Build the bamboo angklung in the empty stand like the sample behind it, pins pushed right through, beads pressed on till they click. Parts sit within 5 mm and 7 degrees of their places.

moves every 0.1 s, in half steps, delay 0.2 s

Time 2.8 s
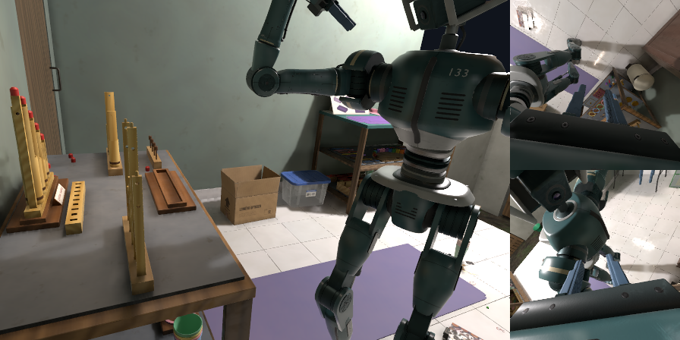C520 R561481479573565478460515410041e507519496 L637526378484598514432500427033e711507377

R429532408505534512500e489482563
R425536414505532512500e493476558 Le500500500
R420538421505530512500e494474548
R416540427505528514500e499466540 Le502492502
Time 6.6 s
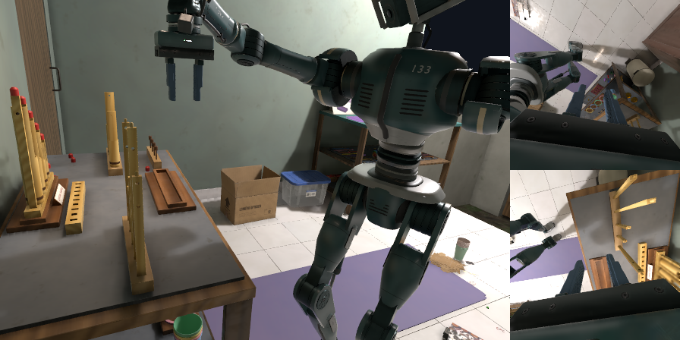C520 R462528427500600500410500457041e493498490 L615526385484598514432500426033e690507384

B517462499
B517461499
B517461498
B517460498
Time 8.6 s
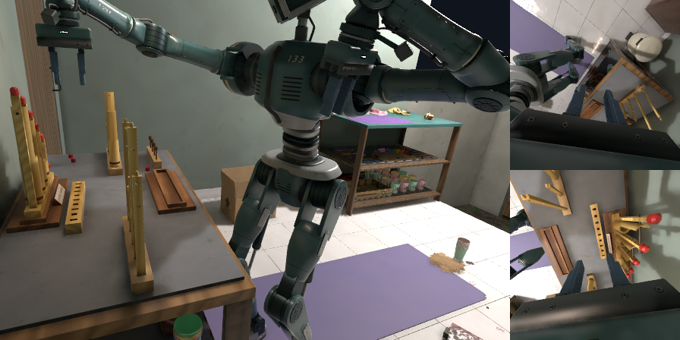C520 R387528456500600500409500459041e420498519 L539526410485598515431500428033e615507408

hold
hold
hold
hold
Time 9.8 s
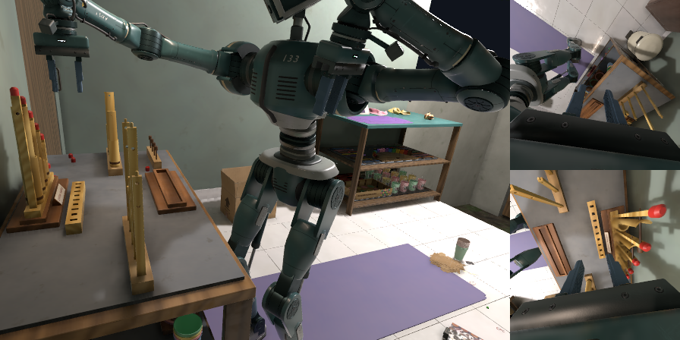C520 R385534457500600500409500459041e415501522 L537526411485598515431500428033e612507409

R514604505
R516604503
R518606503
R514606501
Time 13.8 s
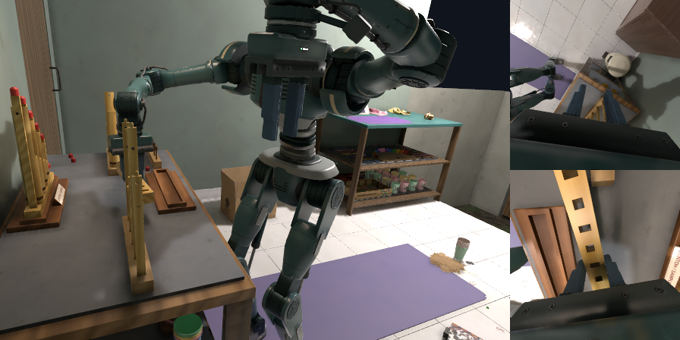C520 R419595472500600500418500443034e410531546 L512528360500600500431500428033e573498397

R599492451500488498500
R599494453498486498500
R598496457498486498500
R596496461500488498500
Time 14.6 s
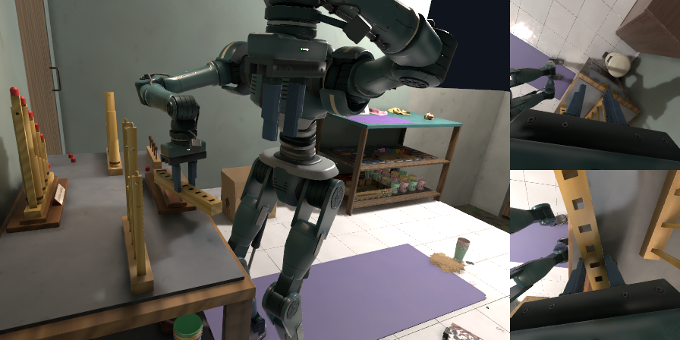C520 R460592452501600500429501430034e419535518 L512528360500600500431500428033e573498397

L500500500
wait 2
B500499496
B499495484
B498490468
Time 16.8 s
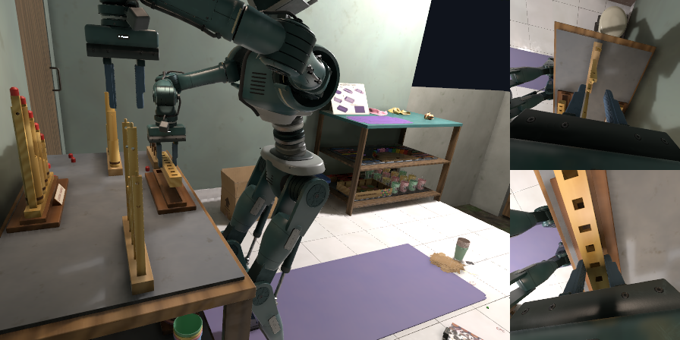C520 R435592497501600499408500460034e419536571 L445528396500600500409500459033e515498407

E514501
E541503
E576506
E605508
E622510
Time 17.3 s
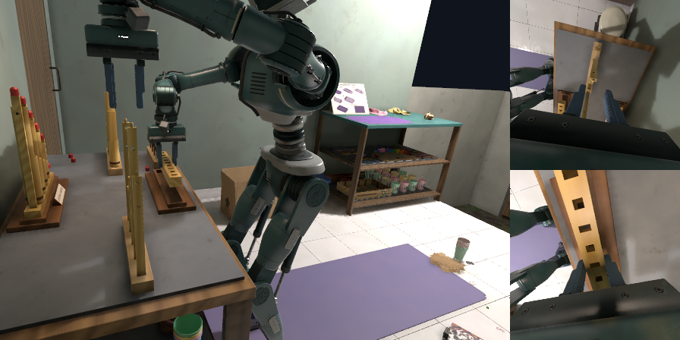C520 R435592498501600499408500460034e419536571 L445528396500600500409500459033e515498407

E620510
E600508
E566505
hold
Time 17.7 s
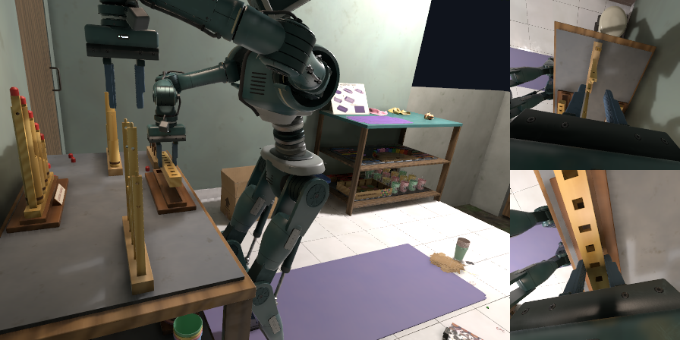C520 R435592498501600499408500460034e419536572 L445528396500600500409500459033e515498407

hold
hold
hold
hold
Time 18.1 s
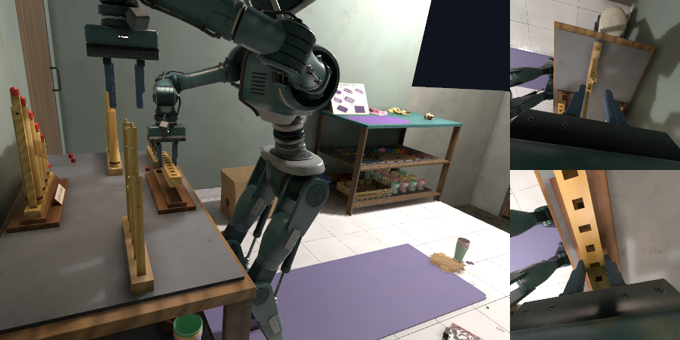C520 R435592498501600499408500460034e419536572 L445528396500600500409500459033e515498407

hold
R498514499
R497530497500498500500
R502536496
R505530498
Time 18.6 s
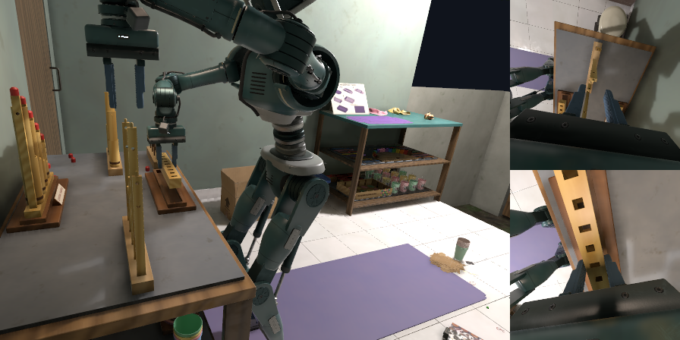C520 R435594497501600499408500460034e419536571 L445528396500600500409500459033e515498407

R503518499
R500506500
hold
hold
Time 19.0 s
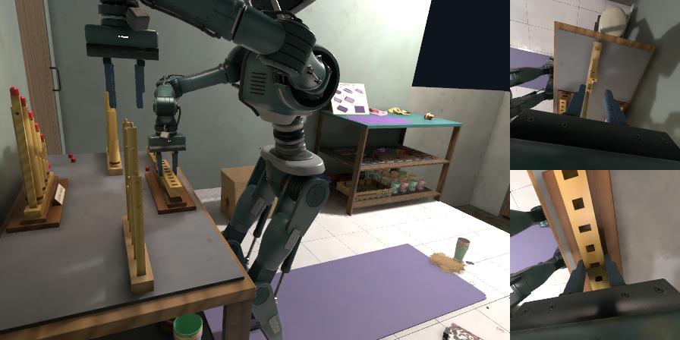C520 R435600497501600499409500459034e420539571 L445528396500600500409500459033e515498407

hold
R501500498
R502504496
R502508496500498500500
R501510498
R500510500500500500500
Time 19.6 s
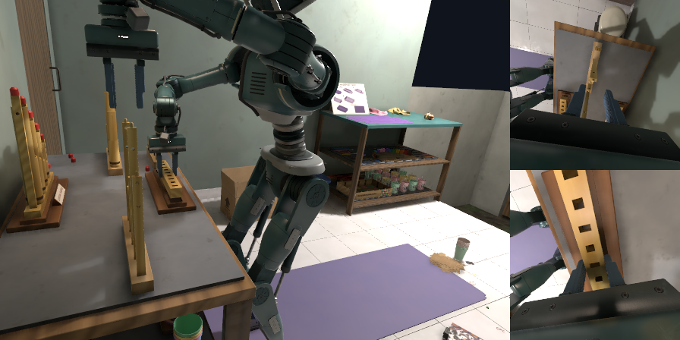C520 R435600497501600499409500459034e420540571 L445528396500600500409500459033e515498407

R500508500
R499508502
R499508502
R500510500502500501500
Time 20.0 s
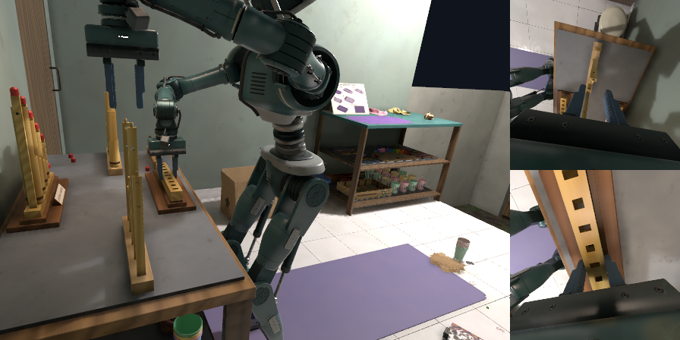C520 R435603496501600499409500459034e421541570 L445528396500600500409500459033e515498407

R500510500
R500508500504500502500
R501506498
hold
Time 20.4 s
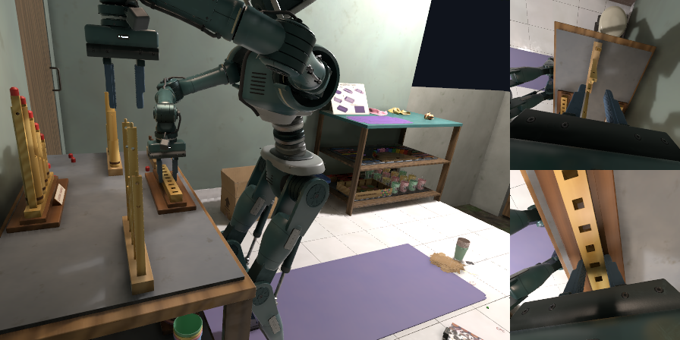C520 R435605497500600500409500459034e421542570 L445528396500600500409500459033e515498407

R500500500
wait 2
R500500500500500500515 L488488501
L482476501
L494476499e490478509
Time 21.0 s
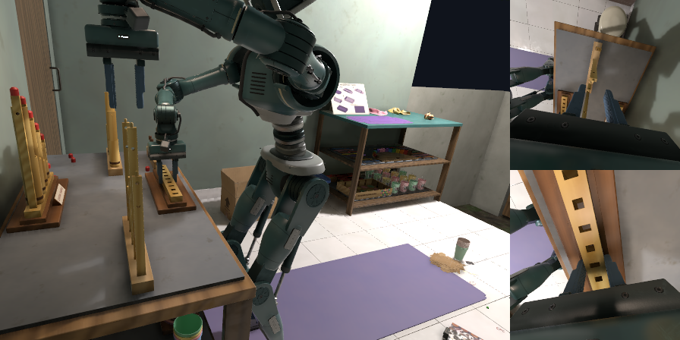C520 R435605497500600501409500459034e421542569 L445528396500600500409500459033e515498407

L513488495e513482499
L518510493
R500496500 L513530495
R500478500 L507542499
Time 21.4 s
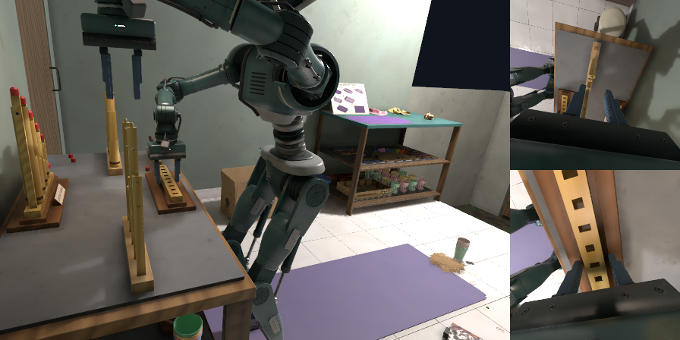C520 R435605497499600501409500459049e421542569 L445524395500600500409500459033e514494409

R497452503 L502538501
R485430515498500499500 L500522500
R471422531496500498500 L500508500
R453426547493500497500
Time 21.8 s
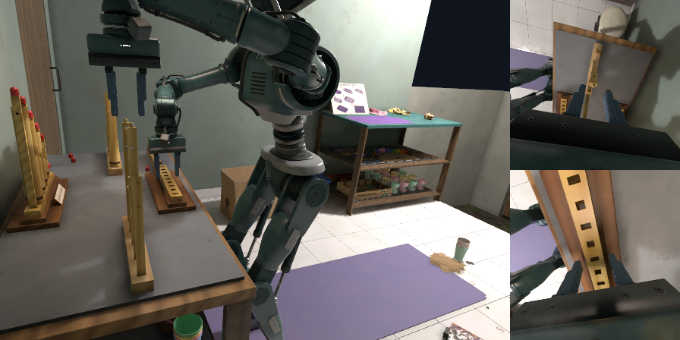C520 R435599497500600501409500459049e421539569 L446532395500600500409500459033e517498407

R442434557491500496500
R435438563493500497500
R435438563493500497500
R435438563491500496500
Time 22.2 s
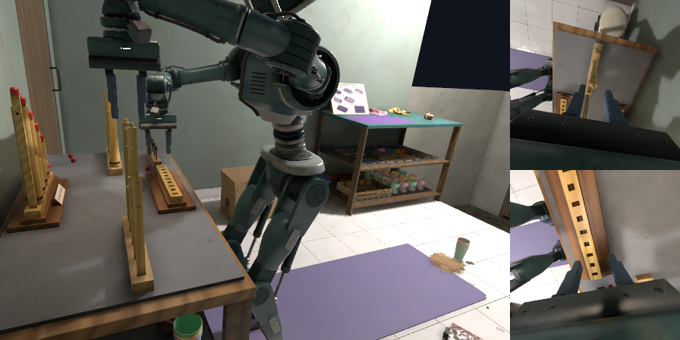C520 R425583507502600495409500459049e417532582 L446533395500600500409500459033e517498406

R434438565491500496500
R432440564491500496500
R433440562491500496500
R433440562493500497500
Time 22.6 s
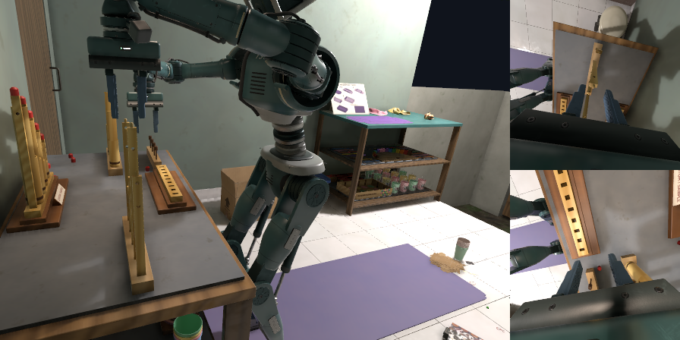C520 R411570521505599489409500459049e417526599 L446532395500600500409500459033e517498406

R431438561493500497500
R431440561493500497500
R431442561491500496500
R429442560491500496500
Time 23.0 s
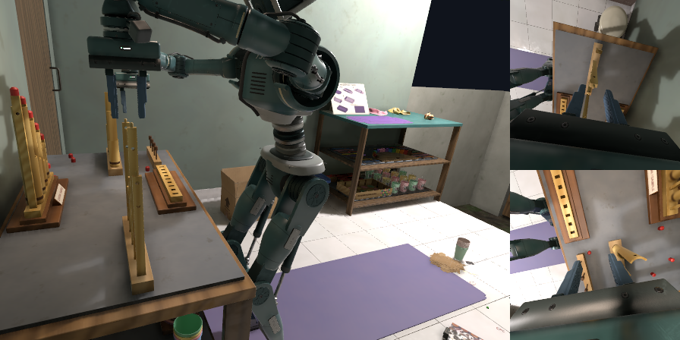C520 R396557535508598482409500459049e420521611 L446532395500600500409500459033e517498406

R427442560491500496500
R427448561493500497500
R427456561493500497500
R431474557493500497500
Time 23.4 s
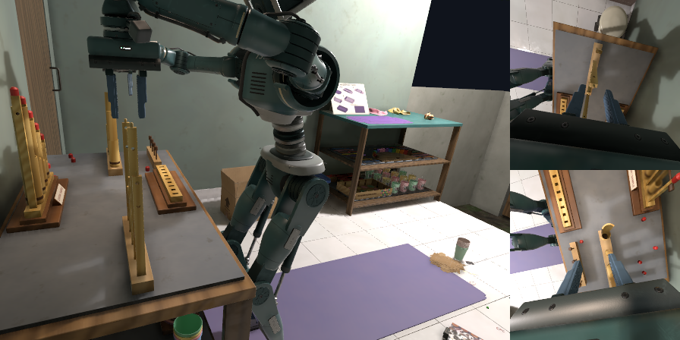C520 R381544548512596475409501459049e422516615 L446532395500600500409500459033e517498406

R440492546495500498500
R460510530496500498500
R480518515
R493516506
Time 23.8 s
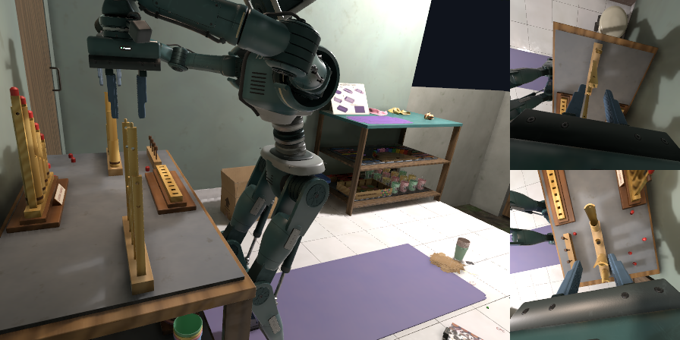C520 R368539559515594470409501459049e421513612 L446532395500600500409500459033e517498406

hold
hold
hold
L503522499
L505544498498498499500
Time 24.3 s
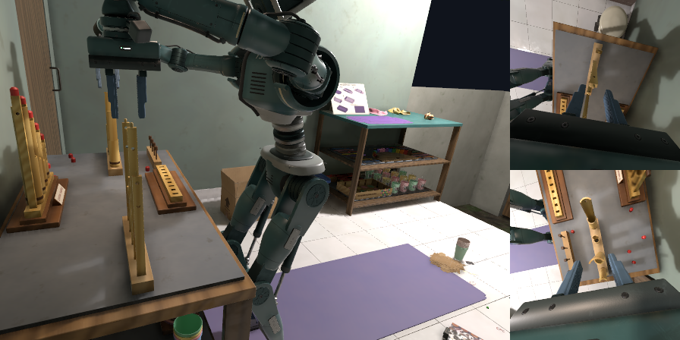C520 R366542560515594470409501459049e420514612 L446532395500600500409500459033e517498406

L508554497498496499500
L505546498
L505526498
hold
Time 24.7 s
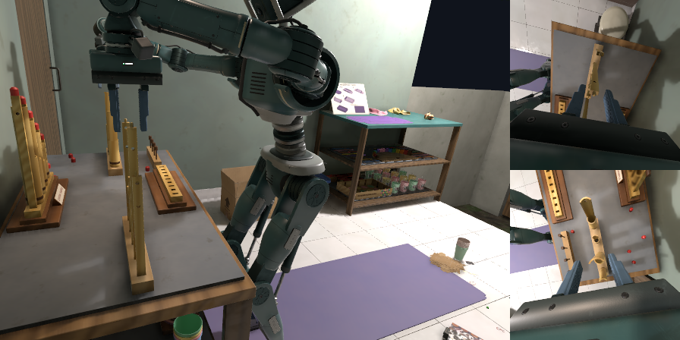C520 R366542560515594470409501459049e420514612 L447540394500600499409500458033e519501405

L500500500
L499500502500500500466
hold
L500500500
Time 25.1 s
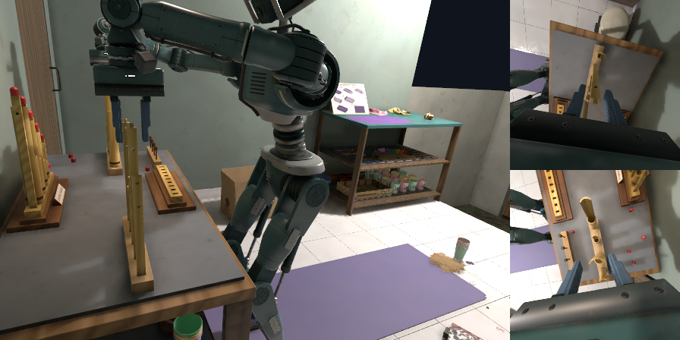C520 R366542560515594470409501459049e420514612 L447543394500600499409500458033e520503405

hold
hold
hold
L500496500
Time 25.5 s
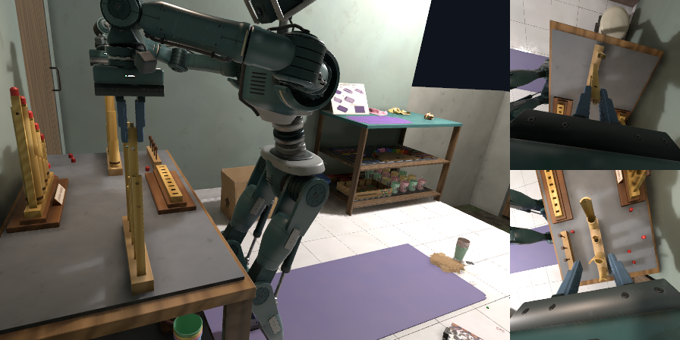C520 R366542560515594470409501459049e420514612 L447543394500600499409500458015e520503405

L500478500
L499460502
L501454507
L504460515
L510470537
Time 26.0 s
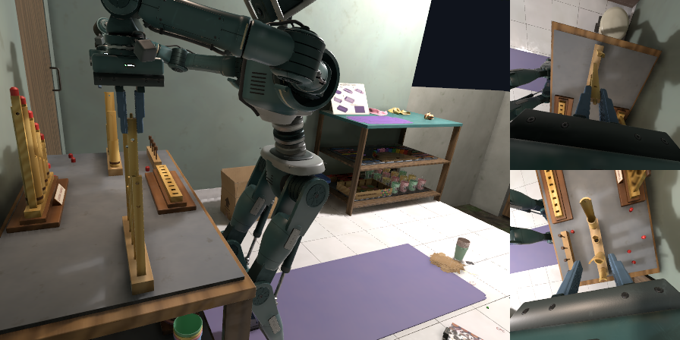C520 R366542560515594470409501459049e420514612 L447538395500600499409500458015e520501405

L513476560
L514478581
L514478596e508486501
L507482602e498480505
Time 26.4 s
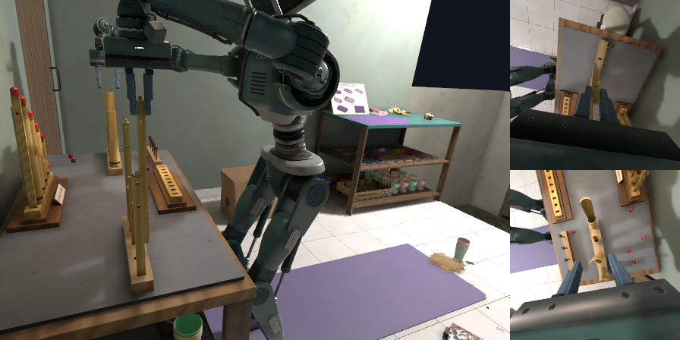C520 R366542560515594470409501459049e420514612 L449531404500600499409499458015e521499405

L500486603
L496490603
L494490602
L493490604
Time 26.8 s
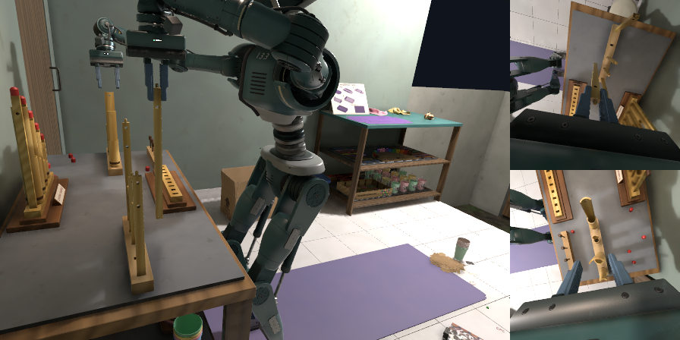C520 R366542560515594470409501459049e420514612 L450528426500600499409499458015e520496406

L495490605
L496494603
L497500600e457478527
L500506590
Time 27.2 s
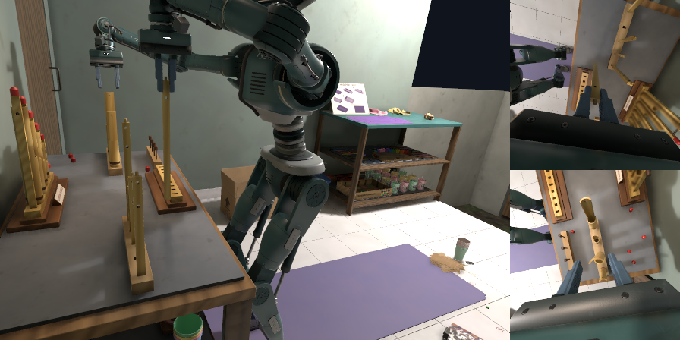C520 R366542560515594470409501459049e420514612 L449526448500600499409500458015e512492410

L502510573
L501516547
L500518524
L501512507
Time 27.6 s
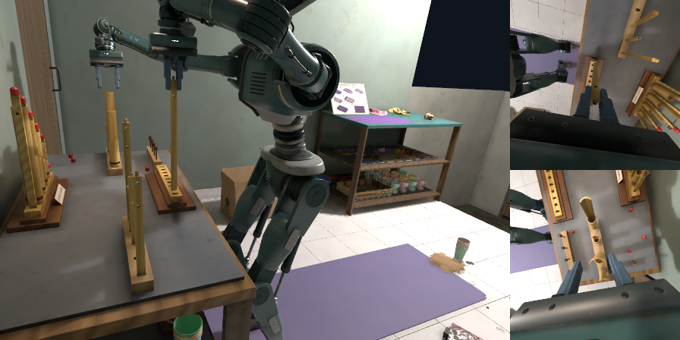C520 R366542561515594470409501459049e420514612 L449527466500600499409500458015e503489415

hold
L500500500
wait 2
L499504502
L498508504
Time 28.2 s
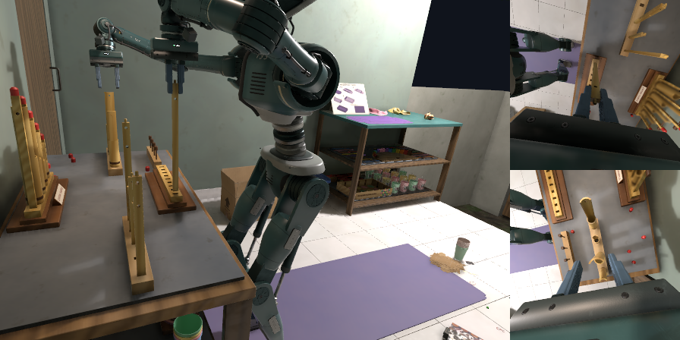C520 R366542560515594470409501459049e420514612 L449529468500600500409500458015e502489416

L499510502
L500510500
L502510501
L502512501
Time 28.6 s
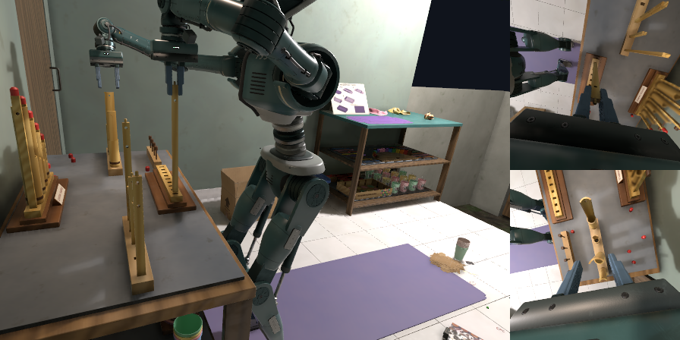C520 R366542560515594470409501459049e420514612 L449531468500600500409500458015e501490416

L500512500
L500510500
L500510500
L500510500
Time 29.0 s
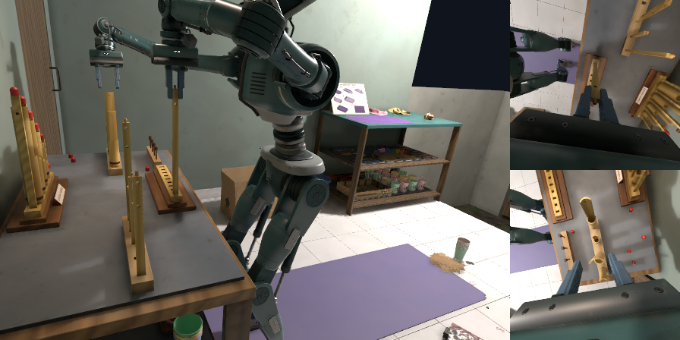C520 R366542560515594470409501459049e420514612 L449533468500600500409500458015e501491416

L501510498
L501510498
L500510500
L500510500
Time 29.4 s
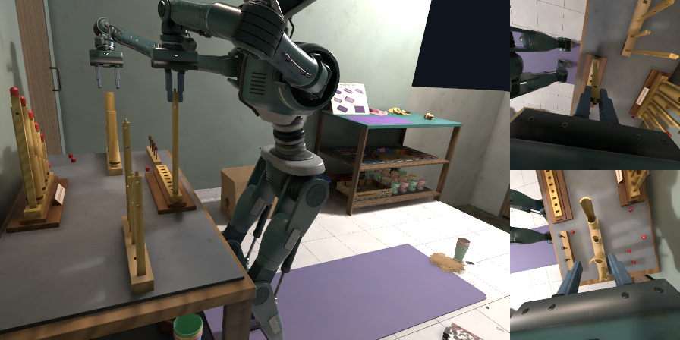C520 R366542560515594470409501459049e420514612 L449535468500600500409500458015e501492415

L500510500
L500510500
L500510500
L500510500
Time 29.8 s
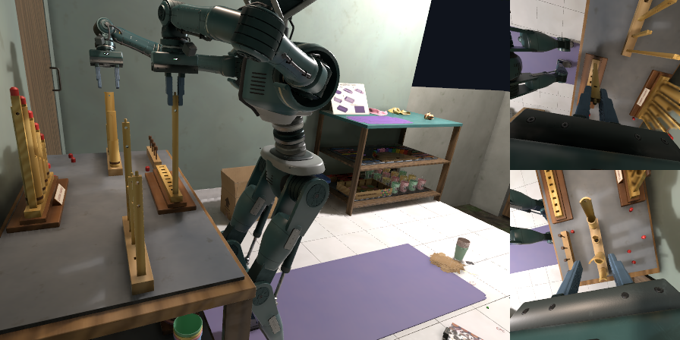C520 R366542560515594470409501459049e420514612 L449538468500600500409500458015e501493415

hold
L500502500
hold
hold
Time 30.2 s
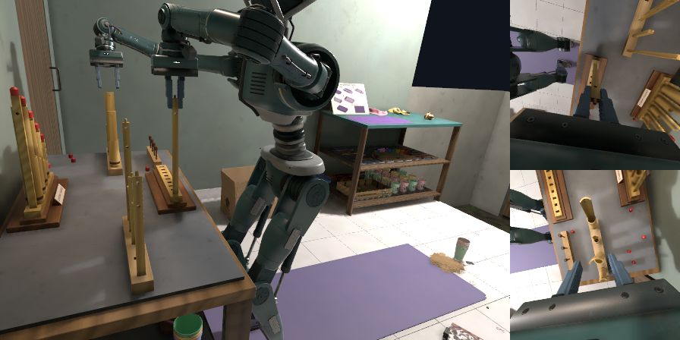C520 R366542560515594470409501459049e420514612 L449539468500600500409500458015e501494415

R499520497 L500502500500500500516
R499542497500502500500
R500548500
R500540500
R500524500
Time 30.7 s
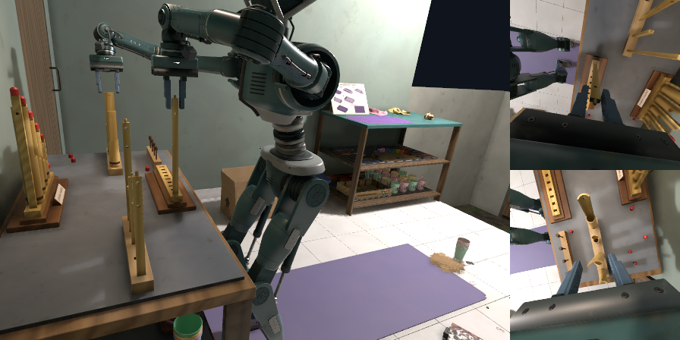C520 R366547560514594470409501460049e421516613 L449540468500600500409500458028e501494415

hold
hold
R500500500500500500460
R500500500500500500460
